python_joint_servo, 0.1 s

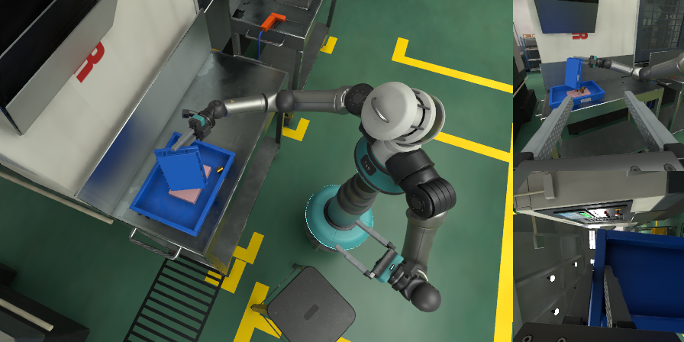R joints 47 43 -21 63 -40 40 15, 641 -275 1122, 78 58 22, 8 26 -96, 15. L joints 6 29 47 135 -60 90 -21, 276 183 1138, 40 -91 -7, -91 -40 5, 80. Torso joints 216. Camera 564 253 1983, -14 -38 -91, -92 39 -2
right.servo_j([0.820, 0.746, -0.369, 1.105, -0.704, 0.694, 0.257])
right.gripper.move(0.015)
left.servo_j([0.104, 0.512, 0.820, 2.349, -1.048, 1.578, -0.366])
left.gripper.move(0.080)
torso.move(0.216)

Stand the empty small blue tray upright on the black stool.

right.servo_j([0.892, 0.793, -0.477, 1.188, -0.791, 0.673, 0.316])
right.gripper.move(0.000)
left.servo_j([0.087, 0.506, 0.853, 2.364, -1.020, 1.590, -0.359])
